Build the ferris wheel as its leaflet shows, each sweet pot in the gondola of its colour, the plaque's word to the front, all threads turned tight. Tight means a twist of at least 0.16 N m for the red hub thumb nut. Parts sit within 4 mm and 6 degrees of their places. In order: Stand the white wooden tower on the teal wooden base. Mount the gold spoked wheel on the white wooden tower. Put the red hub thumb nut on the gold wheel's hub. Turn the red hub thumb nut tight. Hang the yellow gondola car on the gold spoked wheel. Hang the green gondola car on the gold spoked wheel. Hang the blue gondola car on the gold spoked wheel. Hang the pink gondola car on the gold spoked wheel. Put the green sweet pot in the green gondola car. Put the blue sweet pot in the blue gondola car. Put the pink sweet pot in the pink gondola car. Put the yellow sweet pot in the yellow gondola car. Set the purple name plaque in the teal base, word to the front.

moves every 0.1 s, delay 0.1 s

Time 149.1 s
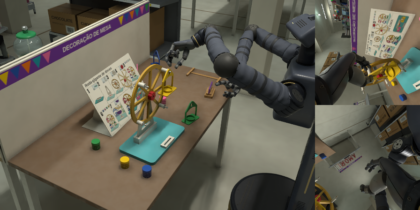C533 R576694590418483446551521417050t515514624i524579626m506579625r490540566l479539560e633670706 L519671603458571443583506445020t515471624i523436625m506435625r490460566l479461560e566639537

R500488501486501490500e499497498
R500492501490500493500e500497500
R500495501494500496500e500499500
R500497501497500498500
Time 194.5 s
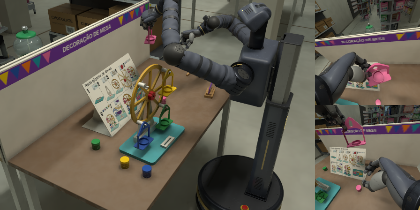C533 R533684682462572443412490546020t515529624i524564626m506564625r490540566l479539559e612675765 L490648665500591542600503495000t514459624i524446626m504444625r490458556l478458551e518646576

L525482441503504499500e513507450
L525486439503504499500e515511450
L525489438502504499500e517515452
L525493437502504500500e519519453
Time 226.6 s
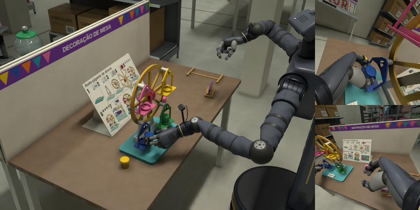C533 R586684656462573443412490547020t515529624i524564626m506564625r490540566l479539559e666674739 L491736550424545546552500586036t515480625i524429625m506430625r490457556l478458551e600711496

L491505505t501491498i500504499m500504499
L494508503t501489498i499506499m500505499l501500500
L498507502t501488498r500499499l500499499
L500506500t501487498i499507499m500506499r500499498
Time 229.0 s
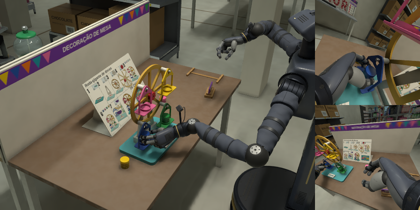C533 R586684656462573443412490547020t515529624i524564626m506564625r490540566l479539559e666674739 L488737553420539546551502586036t515480625i524429625m507430625r490457556l478458551e599719501

L498500499502500498500t501493499m500503499
L498503499i500503499r500500501l501500501
L499505499
L499505499t501492499i500504499
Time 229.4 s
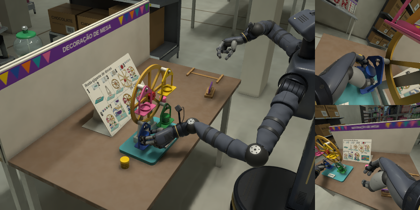C533 R586684656462573443412490547020t515529624i524564626m506564625r490540566l479539559e666674739 L487738553421540547551499586036t515480625i523429625m507430625r490457556l478458551e599719501

L500504500t501490498i499505499m499504498
Lr500500499
Lt501489498m500505499l500500499
Lt501487498i499507499m500506499
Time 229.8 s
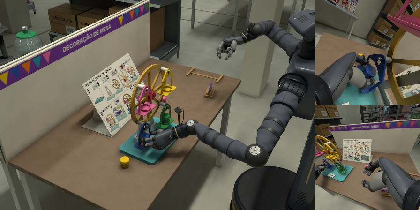C533 R586684656462573443412490547020t515529624i524564626m506564625r490540566l479539559e666674739 L487740553421540547551500586036t515480624i524429625m506430625r490457557l479458552e599720502

Lt501484497i499508498m500507498
Lt501485497
Lt501486498i500507499
Lt501492499i500504500m500504499
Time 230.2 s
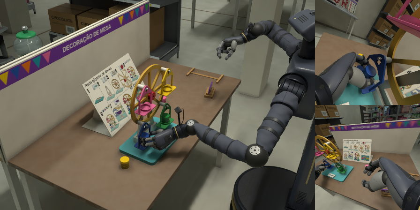C533 R586684656462573443412490547020t515529624i524564626m506564625r490540566l479539559e666674739 L487740553421540547551500586035t515480624i523429625m506430625r490457556l478458551e599720502

Lt500498500i500501500m500501500
Lt500501500i500499500m500499500
Lt500502500i500497500m500497500
Lt500503500i500496500m500496500
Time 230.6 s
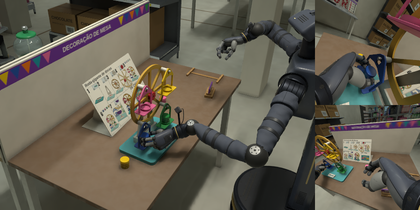C533 R586684656462573443412490547020t515529624i524564626m506564625r490540566l479539559e666674739 L487740553421540547551500586037t515481625i524429625m506430625r490457556l478458551e599720502

Lt500505500i500494500m500493500r500501501l500501501
Lt500504500i500495500m500494500r500501504l501502503
Li500496500l501502505
Lm500498500r500501507
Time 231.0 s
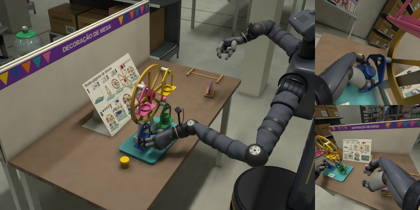C533 R586684656462573443412490547020t515529624i524564626m506564625r490540566l479539559e666674739 L487740553421540547551500586046t515485625i524424626m506424625r490458557l478459552e599720502

hold
Lr500501505l500500502
Lr500500502
Lr500500502l500500502
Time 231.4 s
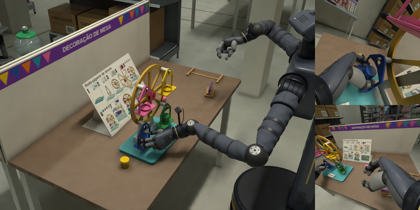C533 R586684656462573443412490547020t515529624i524564626m506564625r490540566l479539559e666674739 L487740553421540547551500586050t515486625i524421625m506421625r490460565l479461557e599720502

L501500499l500500502
L502500499
L504499498e504503498
L507498496e508504496
L512497493e512502493
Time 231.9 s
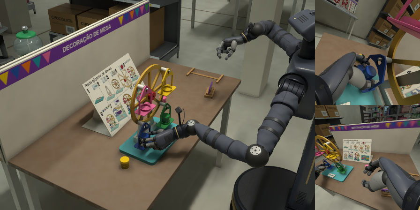C533 R586684656462573443412490547020t515529624i524564626m506564625r490540566l479539559e666675739 L488739552421540547551500586050t515486625i524421625m506421625r490459566l478461559e600720501

L516496490e516500490
R501500500 L518496489e518501490
L518496491e519505492
L519497495e519511496
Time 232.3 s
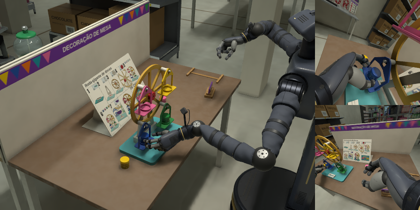C533 R586684656462573443412490547020t515529624i524564626m506564625r490540566l479539559e666674739 L494738548421540547551500586050t515486625i524421625m506421625r490459566l478461559e607721497

L520499502500498501500e518521503
L523502516500497501500e513529512
L526505530500496501500e507530518
L529504540499496502500e502529523
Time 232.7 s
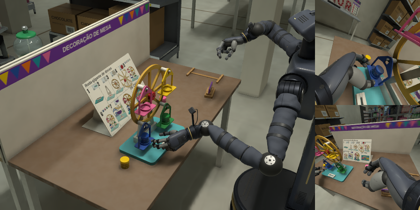C533 R586684656462573443412490547020t515529624i524564626m506564625r490540566l479539559e666675739 L502737548420540545549500587050t515486625i524421625m506421625r490459566l478461559e614729498

L530503544499497503500e500529527
L530503546500497502500e499530530
L529502546500498501500e497529534
L528500547500499502500e497527537
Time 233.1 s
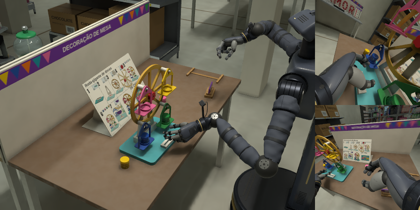C533 R586684656462573443412490547020t515529624i524564626m506564625r490540566l479539559e666674739 L516739568416538540544502590050t515486625i524421625m506421625r490459566l478461559e614741510

L527500547500499502500e497525539
L526499548e496522541
L524498549499501501500e496519543
L522497549e496516543
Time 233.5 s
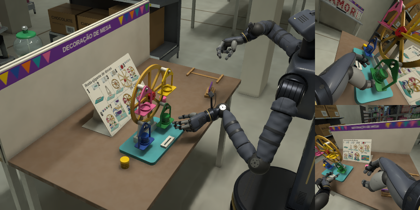C533 R586684656462573443412490547020t515529624i524564626m506564625r490540566l479539559e666674739 L528739588415536538542503591050t515486625i524421625m506421625r490459566l478461559e612752527

L518498550500503500500e495513542
L514498551500505500500e495509541
L508499552499507500500e494505538
L501501552499509499500e491501534
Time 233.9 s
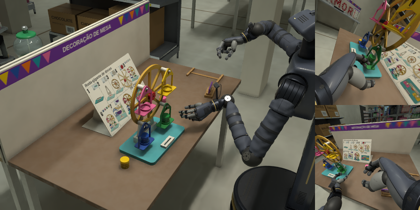C533 R586684656462573443412490547020t515529624i524564626m506564625r490540566l479539559e666674739 L536738610416536541546504589050t515486625i524421625m506421625r490459566l478461559e610758545

R500500500 L492504550500512498500e488498528
L483507547500514497500e485495521
L475510543499515497500e483491514
L469513539499516497500e481489509
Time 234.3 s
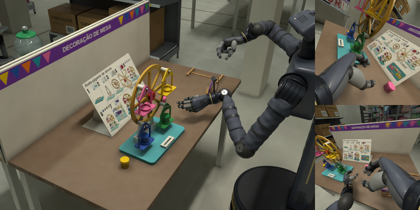C533 R586684656462573443412490547020t515529624i524564626m506564625r490540566l479539559e666675739 L533739632425538554559504580050t515486625i524421625m506421625r490459566l478461559e605757558

L467515533500516496500e480488505
L469515525500514496500e482489502
L474512518500511497500e486490501
L482509512500507498500e490493501
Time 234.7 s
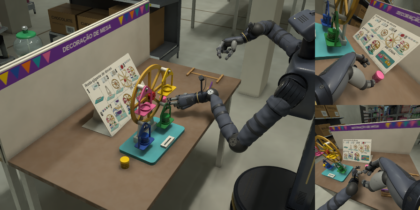C533 R586684656462573443412490547020t515529624i524564626m506564625r490540566l479539559e666674739 L520745648440542568576501566050t515486625i524421625m506421625r490459566l478461559e597753562

L489507507500505499500
L494504504
L496502502500502499500
hold
